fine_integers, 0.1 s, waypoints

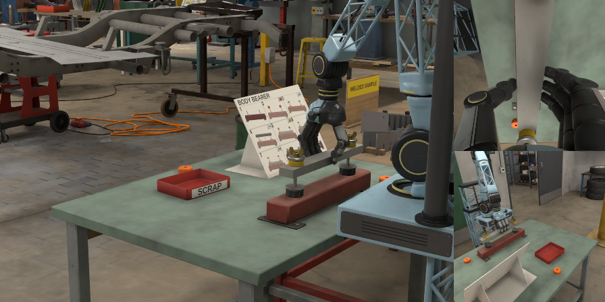R 425 -159 159, 4 0 -100, 100 -7 4, 44, tips 0 -34 175, 30 33 178, 0 33 178, -30 33 178. Base. Camera -617 1790 727, 57 -79 -25, -81 -59 0
42503,-15935,15933,22732,21296,395,4421,0,-3412,17542,3034,3334,17761,0,3339,17763,-3034,3340,17780,0,0,0

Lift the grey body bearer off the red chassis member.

42690,-15859,19128,22684,21332,320,2914,0,-1093,16820,3034,2096,17462,0,2081,17460,-3034,2009,17463,-51,1,-1
